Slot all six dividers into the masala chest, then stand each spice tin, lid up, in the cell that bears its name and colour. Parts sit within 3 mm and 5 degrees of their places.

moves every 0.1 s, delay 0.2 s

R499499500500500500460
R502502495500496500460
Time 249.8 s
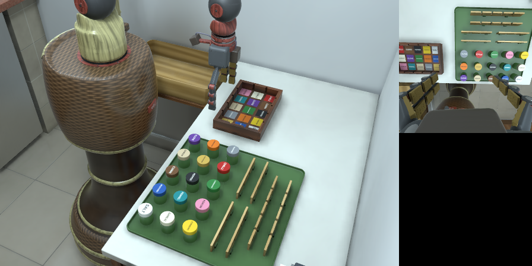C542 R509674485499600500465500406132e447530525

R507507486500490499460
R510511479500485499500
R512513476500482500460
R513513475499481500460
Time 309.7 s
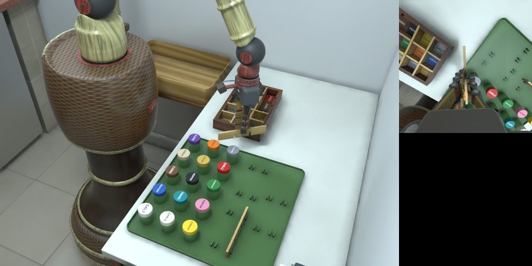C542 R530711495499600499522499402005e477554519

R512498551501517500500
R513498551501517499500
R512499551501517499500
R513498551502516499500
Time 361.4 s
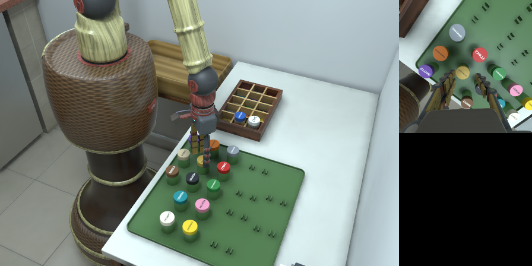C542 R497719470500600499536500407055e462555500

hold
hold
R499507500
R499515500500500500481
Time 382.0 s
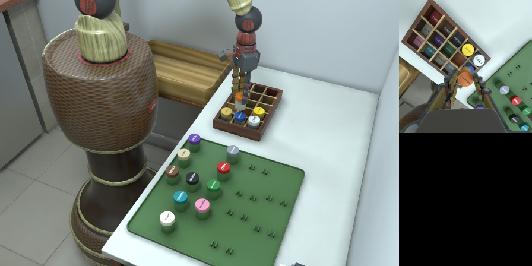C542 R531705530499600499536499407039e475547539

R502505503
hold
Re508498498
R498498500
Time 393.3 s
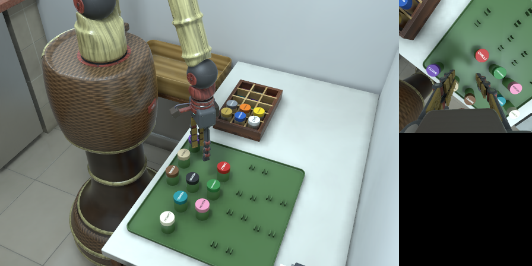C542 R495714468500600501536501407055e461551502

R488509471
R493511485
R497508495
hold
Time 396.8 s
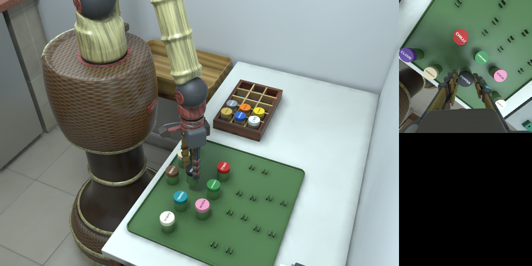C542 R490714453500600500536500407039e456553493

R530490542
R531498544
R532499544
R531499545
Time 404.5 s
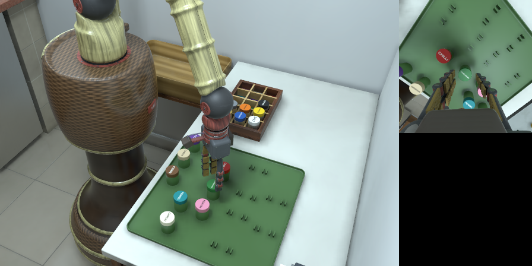C542 R505719445500600501536501407055e465562488

hold
hold
R501499502
R501498503
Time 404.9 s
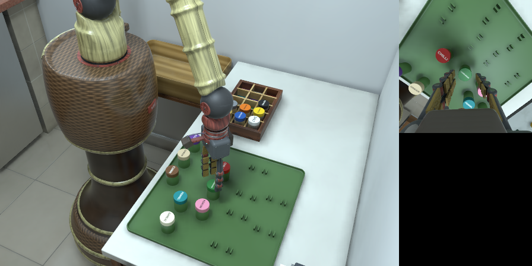C542 R505719445500600500536500407055e465562488

hold
hold
hold
R499507501
R499515501500500500481
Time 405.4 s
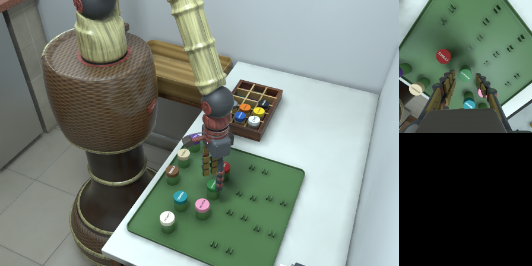C542 R505719445500600500536500407055e466562488

R499517501
R500511501
R500504501
hold
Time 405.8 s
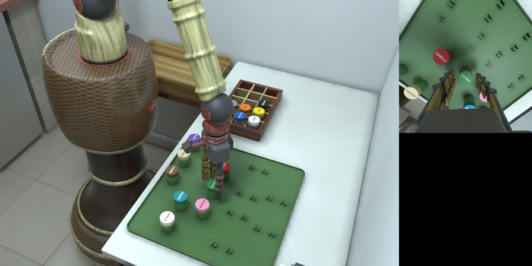C542 R505724445499600500536501407056e467566486

R499498501
hold
hold
R500491501
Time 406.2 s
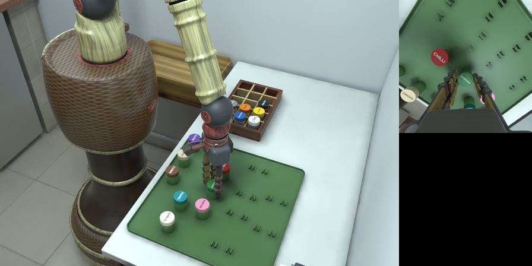C542 R505726445500600500536500407040e468567486

R500482501500500500496
R500469502
R500460505
R504457515
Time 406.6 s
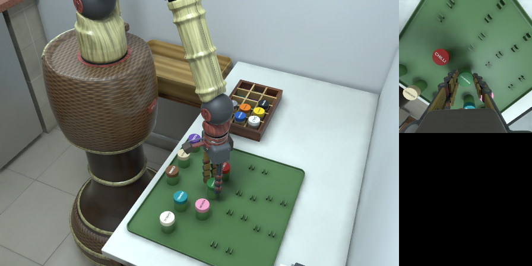C542 R506723445500600500536500407039e467565487

R509462528
R514477540
R517491548
R518498551501500500500
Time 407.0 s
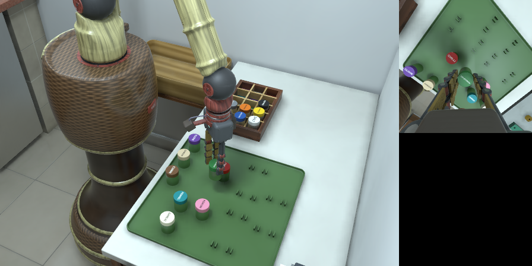C542 R507706451500600500536500407039e462553496

R518498551
R517499551
R517498551
R517498551
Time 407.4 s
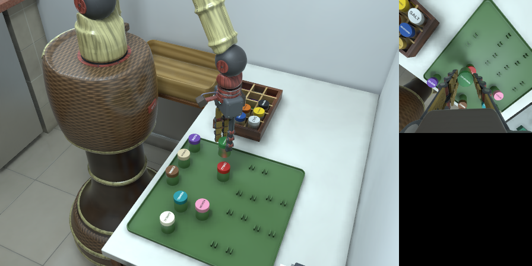C542 R515704472499600499536500407039e466549508

R518499551
R518499550
R517499550
R517499550
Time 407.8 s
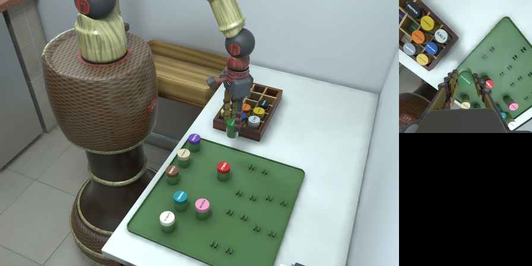C542 R522704494499600499536499407039e470547520

R517499550
R518499550
R518499550
R517499550
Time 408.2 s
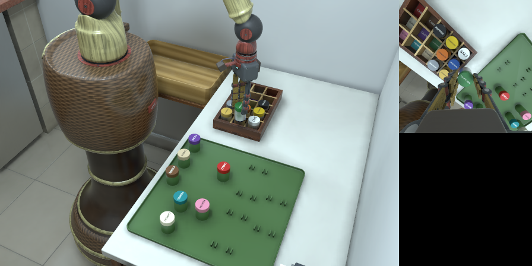C542 R530704516499600499536499407039e474547532

R517500549
R515502544
R513505536
R507508523
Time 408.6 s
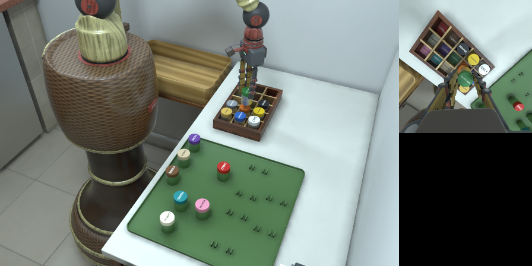C542 R537704538499600499536499407039e478548543

R504507510
R500504502
R499500500
hold
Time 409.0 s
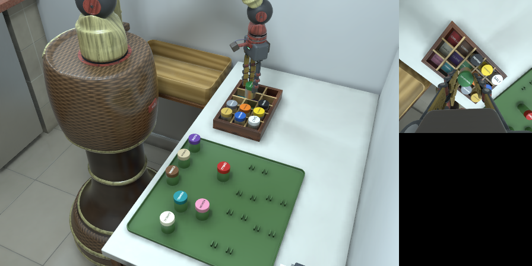C542 R541708549499600499536500407039e482551549

hold
hold
hold
R499498498
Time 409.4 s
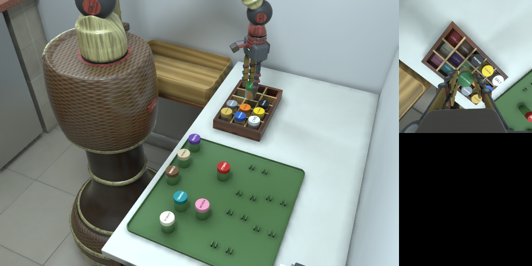C542 R541708549500600500536500407039e482552549

R498498498
hold
hold
hold
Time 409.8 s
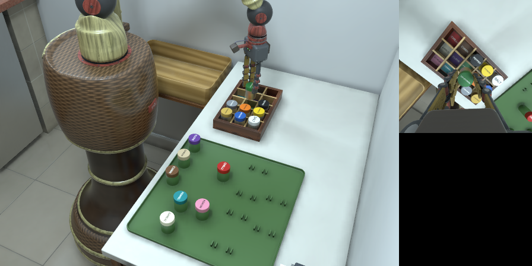C542 R541708549500600500536500407039e482552549

R499505499
R500513499
R500519499
R499522499
R498522500
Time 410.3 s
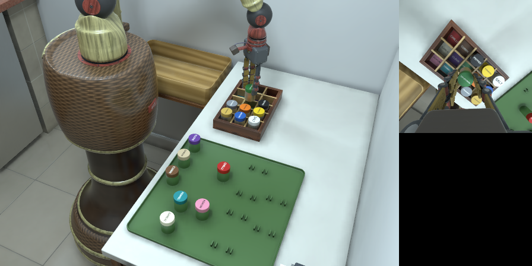C542 R541711549499600500536500407039e484554549

R498519500
R499512500
R499508499
R499504499
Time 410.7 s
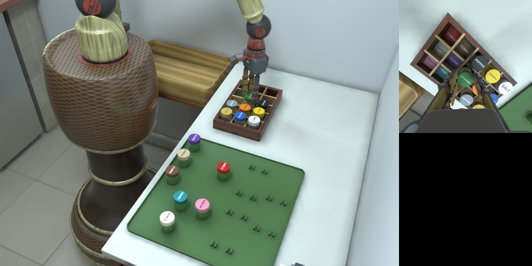C542 R541721549499600500536500407039e489560549

R498502499500500499516
hold
R499500500500500500500
hold
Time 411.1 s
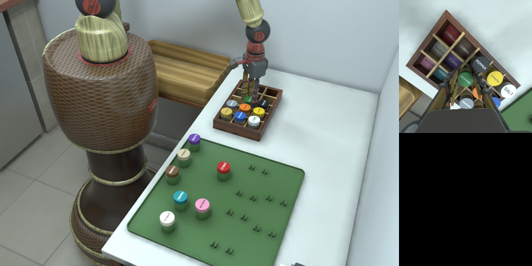C542 R541724549500600500536500407039e490562549

hold
hold
hold
hold
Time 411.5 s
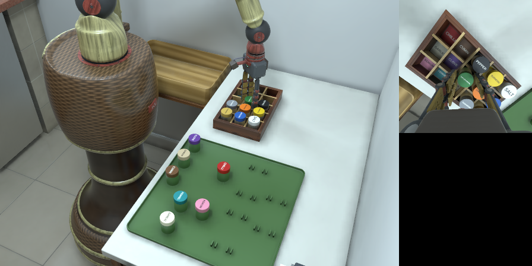C542 R541724549500600500536500407051e491563549

hold
hold
R499491499
R497482498
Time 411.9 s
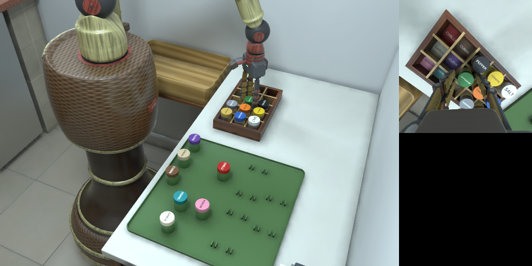C542 R541724549500600500536500407055e490562549

R492475491
R484474483
R474483471
R466493461
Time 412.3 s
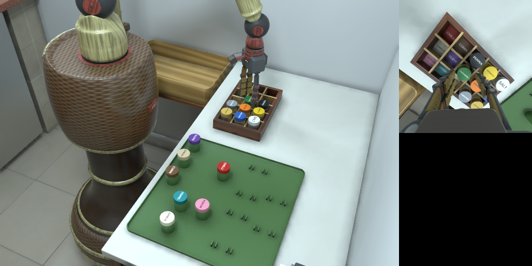C542 R539717547500600500536500407056e487558548

R462499457
R462499457
R462499458
R462499458
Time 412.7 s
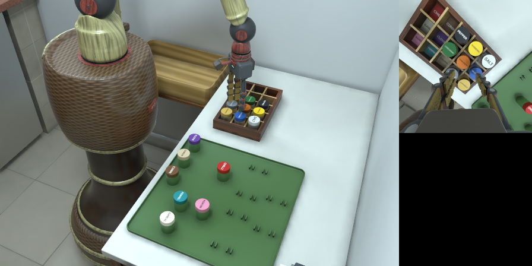C542 R525714530501600501536500407055e479552538

R462499457
R462499457
R462499457
R462499457
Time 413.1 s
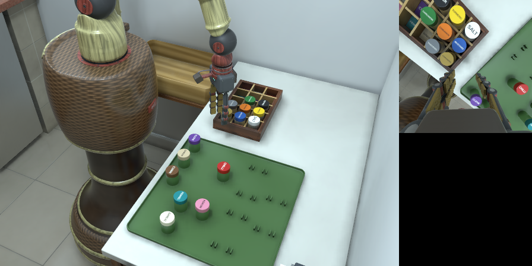C542 R509714512501600501536501407056e471549527

R462499457
R463499457
R463501459
R466504462
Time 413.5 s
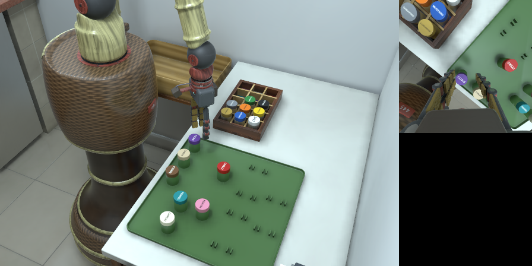C542 R494714493501600501536501407055e462547515

R476509473
R487512485
R495508494
R498502499
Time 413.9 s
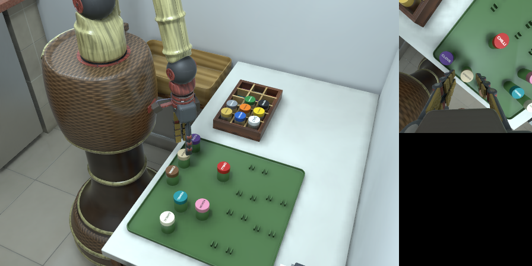C542 R482717479501600501536501407055e455549504

hold
hold
hold
hold
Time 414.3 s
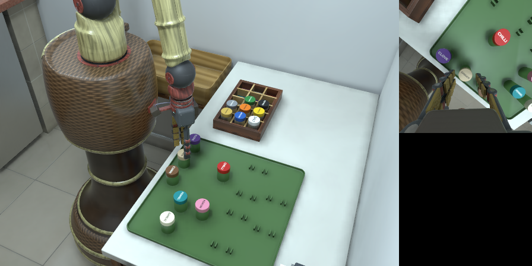C542 R481719478500600500536500407056e456551502

Re508499496
R500499501
hold
hold
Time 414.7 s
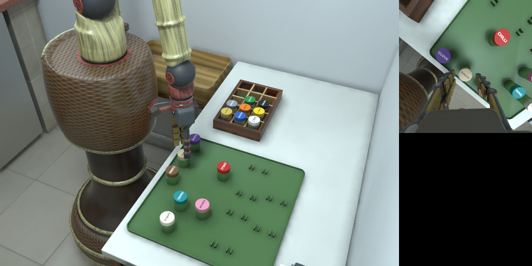C542 R481719478500600500536500407056e457551502

R499498501
hold
R500503501
R500511501
R499516501500500500481
R499514500
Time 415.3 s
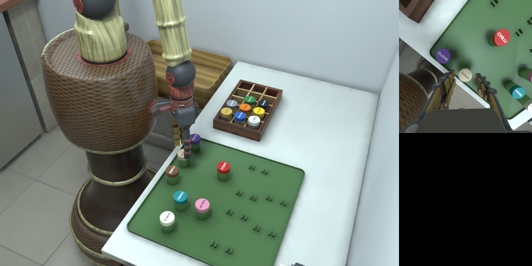C542 R482719478500600500536500407055e457551502

R499508500
hold
hold
hold
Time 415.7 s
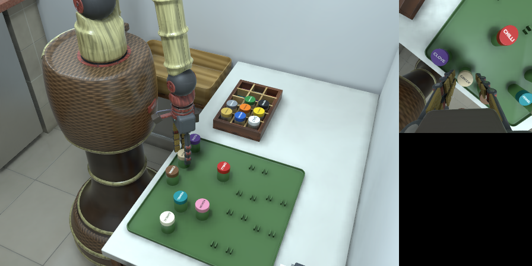C542 R482726478500600500536500407052e460556499

hold
hold
R500491501500500500496
R500481501
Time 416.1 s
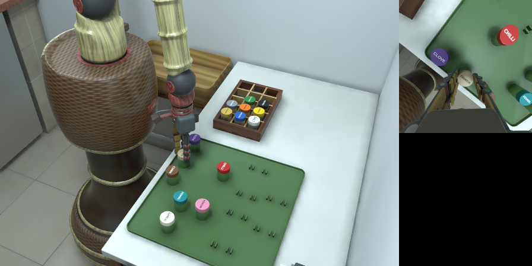C542 R481726478500600500536500407039e460556499

R499468501
R501460504
R508458515
R517464527
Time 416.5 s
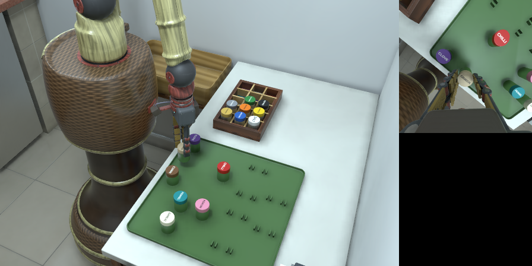C542 R482716478500600500536500407039e457550502

R524478538
R528491545
R530498547
R530499547
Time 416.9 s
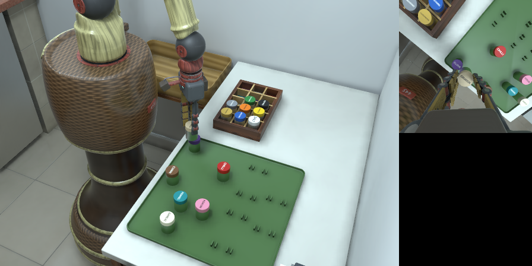C542 R489704491500600499536499407039e453540516

R529499547
R528499548
R528499547
R529499547
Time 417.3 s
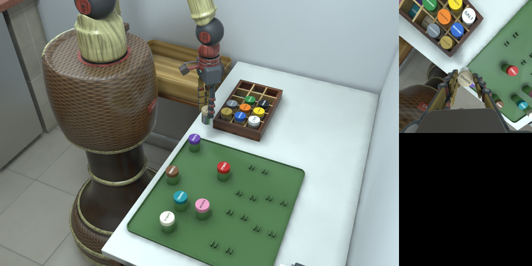C542 R502704511499600499536499407039e459540527

R529499547
R530499547
R529499546
R528499545
